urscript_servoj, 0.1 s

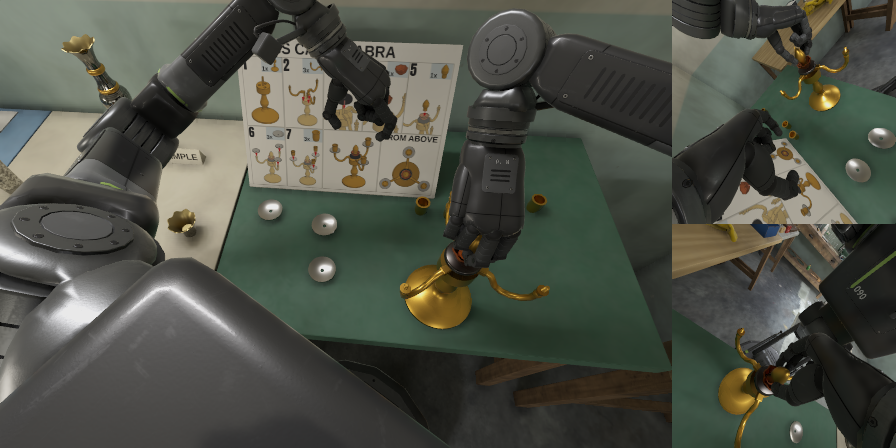R joints 96 1 -95 81 124 -109 -128, 343 22 217, 0 1 -100, -86 -51 0, 22, tips 16 28 125, 24 66 126, 6 65 126, -10 40 66, -22 39 60. L joints 45 53 -24 104 95 -92 -41, 423 260 222, 0 0 -100, -20 98 0, 40, tips 15 -9 116, 15 -84 117, 6 -44 74, -10 -40 66, -21 -39 59. Torso joints 294. Base. Head 35 57. Camera 69 44 609, 41 32 -85, 58 -82 -2
servoj([1.6803, 0.0188, -1.6610, 1.4085, 2.1582, -1.9032, -2.2267]) # right
rq_move(197) # right
set_thumb([0.016, 0.028, 0.125]) # right
set_index([0.024, 0.066, 0.126]) # right
set_middle([0.006, 0.065, 0.126]) # right
set_ring([-0.010, 0.040, 0.066]) # right
set_little([-0.022, 0.039, 0.060]) # right
servoj([0.7910, 0.9256, -0.4137, 1.8217, 1.6568, -1.6125, -0.7122]) # left
rq_move(149) # left
set_thumb([0.015, -0.009, 0.116]) # left
set_index([0.015, -0.084, 0.117]) # left
set_middle([0.006, -0.044, 0.074]) # left
set_ring([-0.010, -0.040, 0.066]) # left
set_little([-0.021, -0.039, 0.059]) # left
set_torso([0.294])
set_base([0.000, 0.000, 0.0000])
set_head([0.6161, 0.9884])

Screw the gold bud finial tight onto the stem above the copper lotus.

servoj([1.6916, -0.0394, -1.6669, 1.4348, 2.0507, -2.0072, -2.4689]) # right
rq_move(236) # right
set_thumb([0.016, 0.034, 0.123]) # right
set_index([0.023, 0.064, 0.125]) # right
set_middle([0.006, 0.062, 0.125]) # right
set_ring([-0.010, 0.040, 0.065]) # right
set_little([-0.021, 0.039, 0.059]) # right
servoj([0.7948, 0.9235, -0.4151, 1.8211, 1.6563, -1.6142, -0.7098]) # left
set_middle([0.006, -0.043, 0.074]) # left
set_ring([-0.010, -0.040, 0.065]) # left
set_little([-0.021, -0.040, 0.059]) # left
set_base([0.000, 0.000, 0.0002])
